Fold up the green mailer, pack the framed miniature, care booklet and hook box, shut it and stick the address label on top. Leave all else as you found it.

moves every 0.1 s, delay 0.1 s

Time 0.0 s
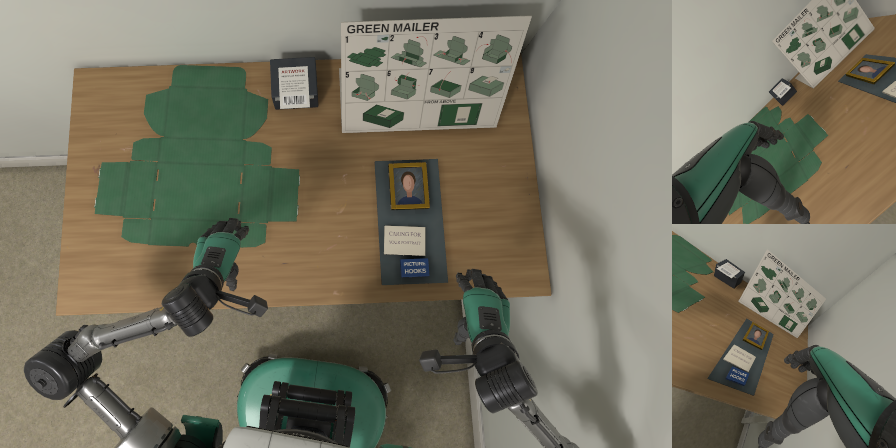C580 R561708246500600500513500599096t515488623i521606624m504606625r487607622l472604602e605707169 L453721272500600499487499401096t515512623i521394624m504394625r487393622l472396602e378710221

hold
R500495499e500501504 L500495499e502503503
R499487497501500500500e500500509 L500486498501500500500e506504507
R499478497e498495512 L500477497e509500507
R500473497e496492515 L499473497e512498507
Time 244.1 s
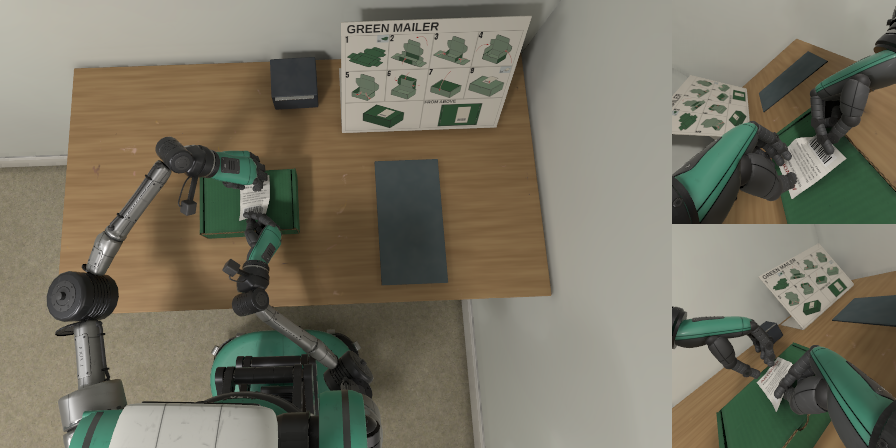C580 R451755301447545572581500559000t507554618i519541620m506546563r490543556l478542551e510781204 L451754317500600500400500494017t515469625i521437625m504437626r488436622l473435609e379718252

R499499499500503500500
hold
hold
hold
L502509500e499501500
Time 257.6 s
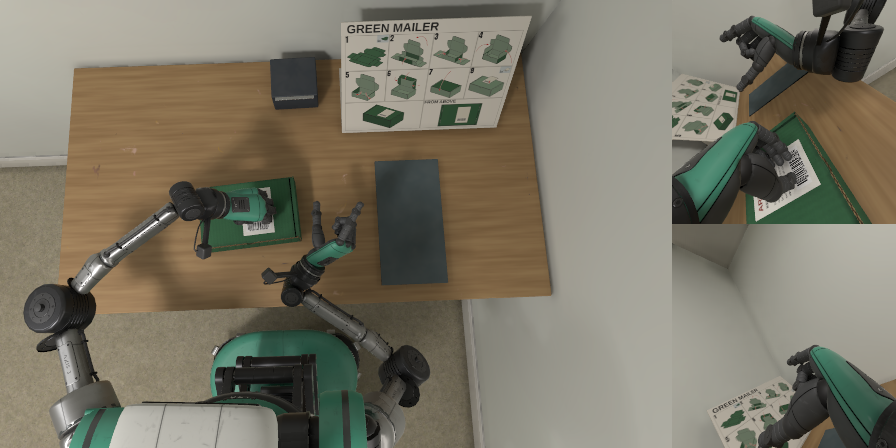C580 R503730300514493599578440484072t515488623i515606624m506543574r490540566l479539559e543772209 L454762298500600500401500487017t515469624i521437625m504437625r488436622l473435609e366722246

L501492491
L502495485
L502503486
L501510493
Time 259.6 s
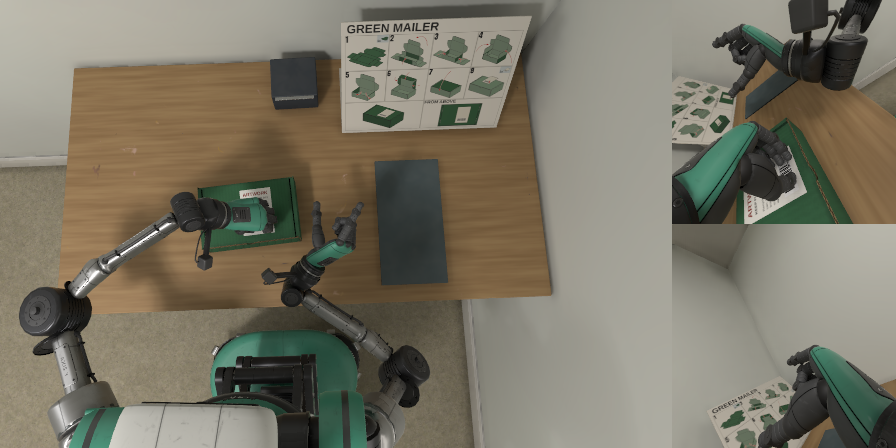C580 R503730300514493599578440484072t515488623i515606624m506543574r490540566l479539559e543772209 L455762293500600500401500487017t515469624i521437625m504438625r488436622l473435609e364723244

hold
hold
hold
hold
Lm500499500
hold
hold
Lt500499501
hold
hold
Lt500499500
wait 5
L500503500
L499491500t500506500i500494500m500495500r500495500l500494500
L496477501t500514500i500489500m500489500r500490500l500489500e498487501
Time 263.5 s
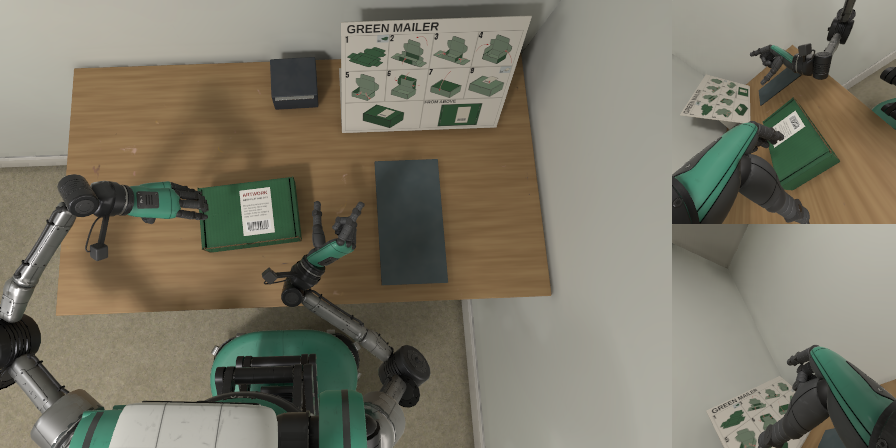C580 R504730300514493599578440484072t515488623i515606624m506543574r490540566l479539559e543772209 L414739295500600500401500487096t515512623i521396625m504394625r487393621l473398604e345714230

hold
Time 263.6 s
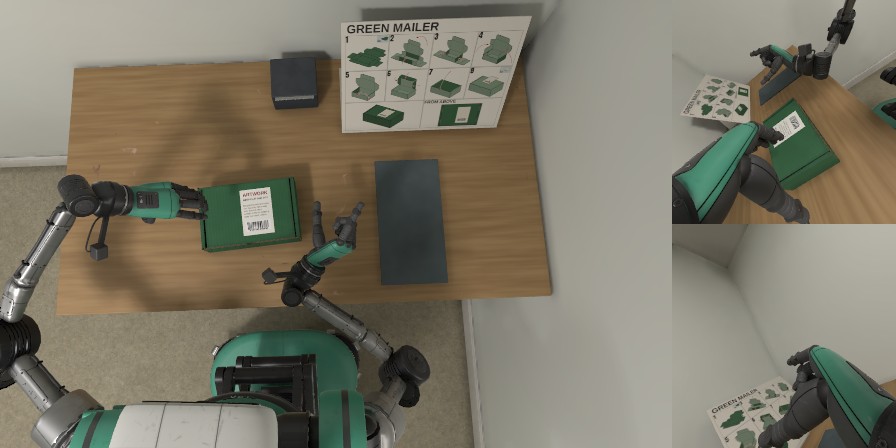C580 R503730300514493599578440484072t515488623i515606624m506543574r490540566l479539559e543772209 L414739295500600500401500487096t515512623i521396625m504394625r487393621l473398604e345714230

hold
hold
hold
hold
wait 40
done
